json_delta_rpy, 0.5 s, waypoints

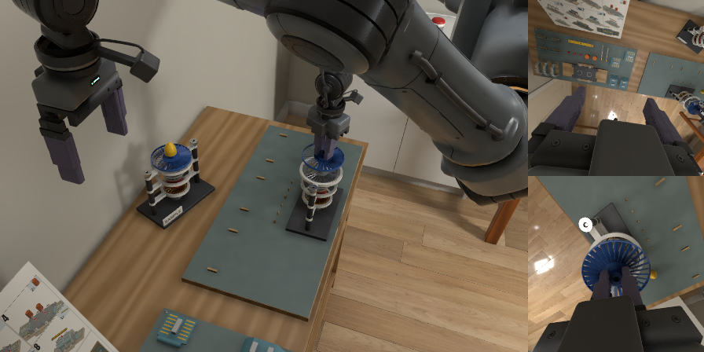R 327 -193 238, 0 0 -100, 91 -41 0, 20. L 541 374 625, 0 0 -100, 0 -100 0, 94. Base. Camera 180 779 1042, 22 -70 -68, -95 -32 3

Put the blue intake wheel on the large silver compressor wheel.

{"right": {"position": {"x": -0.3, "y": 1.4, "z": -6.4}, "rotation": {"roll": 0.0, "pitch": 0.0, "yaw": -0.5}, "grip": 0.00}}
